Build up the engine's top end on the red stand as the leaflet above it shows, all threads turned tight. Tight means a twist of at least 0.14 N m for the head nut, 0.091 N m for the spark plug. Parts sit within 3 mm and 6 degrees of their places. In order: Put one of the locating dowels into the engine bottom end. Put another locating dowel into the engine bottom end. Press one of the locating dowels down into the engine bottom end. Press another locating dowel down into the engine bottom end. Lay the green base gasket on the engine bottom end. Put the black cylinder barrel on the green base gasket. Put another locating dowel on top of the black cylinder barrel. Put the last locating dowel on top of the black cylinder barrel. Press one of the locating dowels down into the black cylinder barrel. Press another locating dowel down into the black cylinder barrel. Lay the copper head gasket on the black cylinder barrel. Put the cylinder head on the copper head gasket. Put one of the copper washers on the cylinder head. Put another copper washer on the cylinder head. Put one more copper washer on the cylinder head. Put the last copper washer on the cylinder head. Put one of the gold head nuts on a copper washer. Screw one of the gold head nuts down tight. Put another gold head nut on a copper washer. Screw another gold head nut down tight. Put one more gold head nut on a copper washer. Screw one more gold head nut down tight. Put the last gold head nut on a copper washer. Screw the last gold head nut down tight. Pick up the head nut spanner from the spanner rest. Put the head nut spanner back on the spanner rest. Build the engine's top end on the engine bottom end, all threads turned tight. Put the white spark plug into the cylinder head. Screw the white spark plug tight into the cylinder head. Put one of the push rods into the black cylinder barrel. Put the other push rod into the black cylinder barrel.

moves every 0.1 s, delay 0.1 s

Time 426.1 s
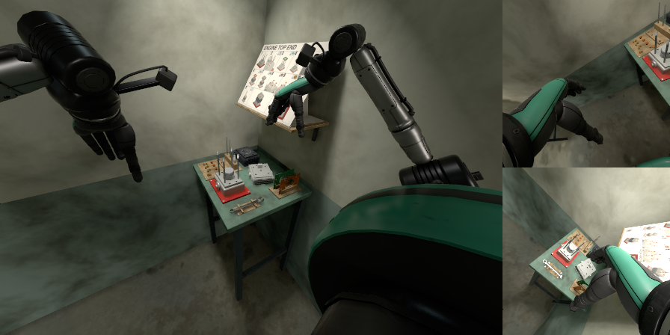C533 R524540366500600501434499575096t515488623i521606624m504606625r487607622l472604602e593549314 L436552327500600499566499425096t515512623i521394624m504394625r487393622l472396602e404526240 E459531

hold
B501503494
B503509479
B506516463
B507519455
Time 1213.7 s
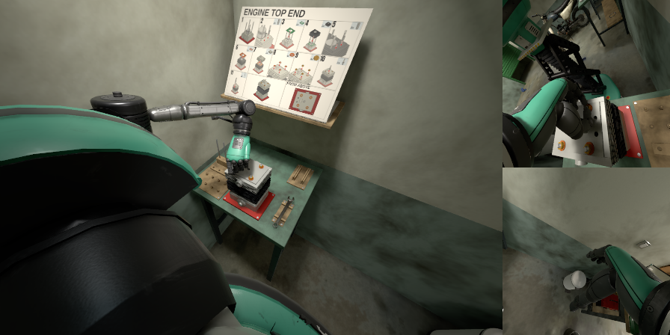C545 R644537223501600500568499573096t515488623i521606624m504606625r487607622l472604602e601550154 L483614357500600499524501597002t518466606i518442608m506455563r490458556l478459551e429547334 E543545

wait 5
Lt500498499i501504498
Lt501500500i500501500
Lt500501500i500499500
Lt500502500i500498500
Lt500503500i500497500
Lt500503500i500497500
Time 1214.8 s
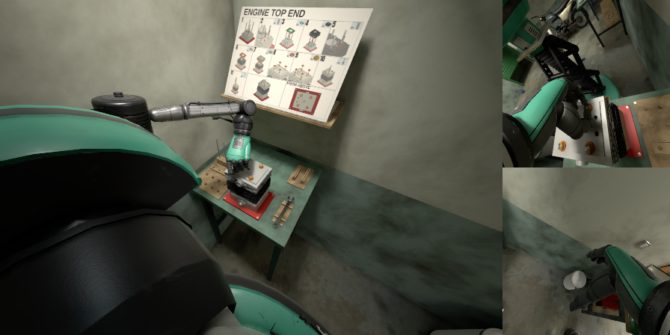C545 R644537223501600500568499573096t515488623i521606624m504606625r487607622l472604602e601550154 L484614357500600499524501597004t518467606i518440608m506455563r490457556l478459551e429547334 E543545

Lt499503500i499495499m500501504r500502504l500500502
Lm500502507r500501503l500501503
Lm500502507r500502507l501502506
Lt500500501m500500506r500501504
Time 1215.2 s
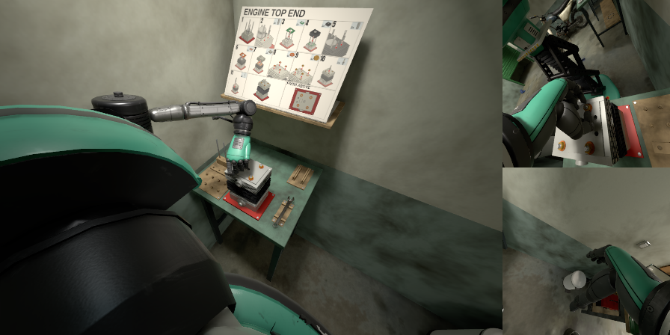C545 R644537223501600500568499573096t515488623i521606624m504606625r487607622l472604602e601550154 L484614357500600499524501597009t517471606i518435608m506457568r490458559l478459554e429547334 E543545

L500500500500495500500m500499504r500500504l500500503
L500500500500485500500i500501500m500499503r500500502l500500502
L499500500500471500500r500500502
L499500501500458500500
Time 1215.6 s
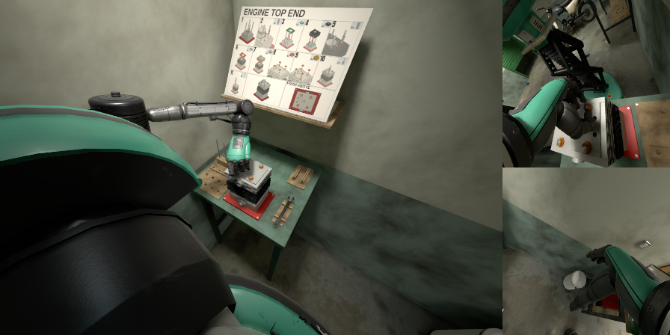C545 R644537223501600500568499573096t515488623i521606624m504606625r487607622l472604602e601550154 L484614357499600499510501599010t517471607i517435608m506456574r490459564l478460558e428547334 E543545

L499500501500451499500r500501501l501500501
L499499501500448499500r500501501
L500499500500447500500
L500499500500446500500
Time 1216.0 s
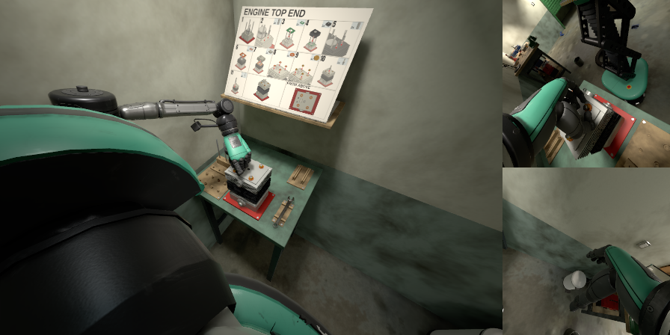C545 R644537223501600500568499573096t515488623i521606624m504606625r487607622l472604602e601550154 L484614357499600499445500583009t517471607i518435608m506456574r490460566l479461559e418542328 E543545

L499500500500447499500
L499499500501447499500
L499499500501452499500e480476476
L499500502501462499500
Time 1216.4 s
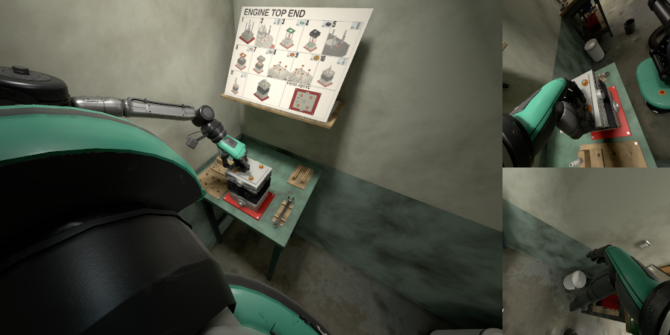C545 R644537223501600500568499573096t515488623i521606624m504606625r487607622l472604602e601550154 L484614357499600500403499524009t517470607i518435608m506456574r490460566l479461559e406531319 E543545

L500502502500476499500t500495500i501505500
L500502501499489500500
Li500505500
Lt500502499i500505500
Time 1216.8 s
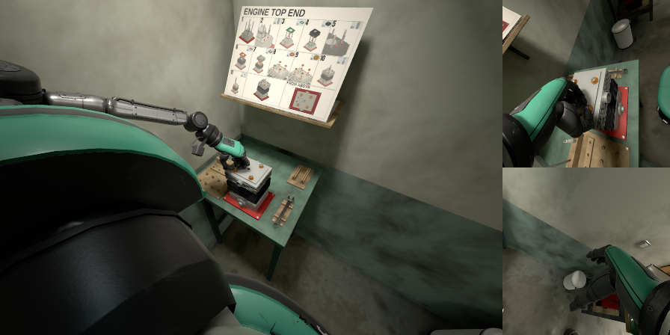C545 R644536223501600500568499573096t515488623i521606624m504606625r487607622l472604602e601550154 L484614357500600500400500495004t518467607i518440608m506456574r490460566l479461559e402525313 E543545

Lt500503499i500505500
Li501505500
Lt500499500i500502499
Lt501496499i501503498m500500498r500500498l500500498
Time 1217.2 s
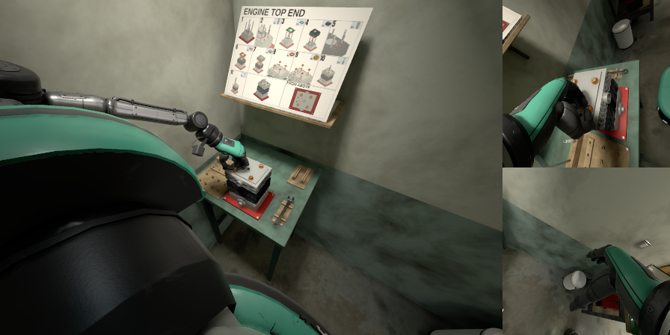C545 R644536223501600500568499573096t515488623i521606624m504606625r487607622l472604602e601550154 L484614358500600500400500495005t517470606i519443609m506457574r490460566l479461559e402525313 E543545

Lt500496499m500500497r500500497
Lt500495498i501504498m500500497r500500497l500500497
L499502500500506501500i501506497m500500497r500500497
L499502500500516501500t500495498m500500497r500500497l501500498
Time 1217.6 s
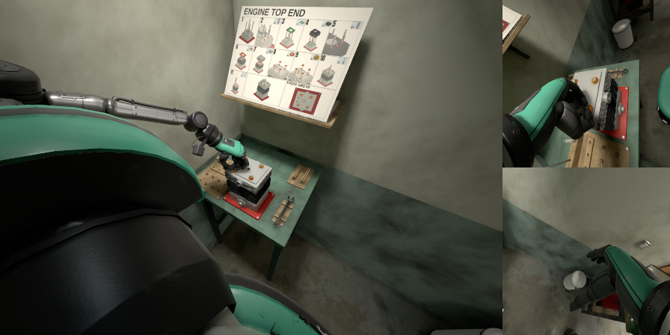C545 R644536223501600500568499573096t515488623i521606624m504606625r487607622l472604602e601550154 L484614358500600500400500495003t518467606i519442608m506456571r490460563l479461557e403525313 E543545

L499502500500529500500t501495497i501507496m500500497r500500497l501499498
L499502500500542500500
L500502500500551500500m500500497r500499497l500500498
L500502500500554500500
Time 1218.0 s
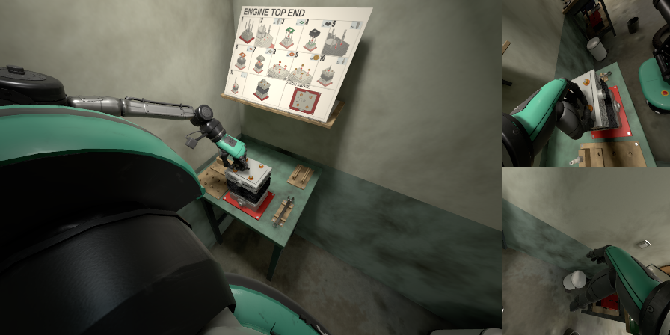C545 R644536223501600500568499573096t515488623i521606624m504606625r487607622l472604602e601550154 L484613357500600500408500539002t518467606i519442608m506456567r490460559l479460554e405530318 E543545

L500502499500554500500m500500497l500500498
L499502499500554500500
L499502500500554501500m500499498r499499499l500499499e534520522
L499502500500554501500
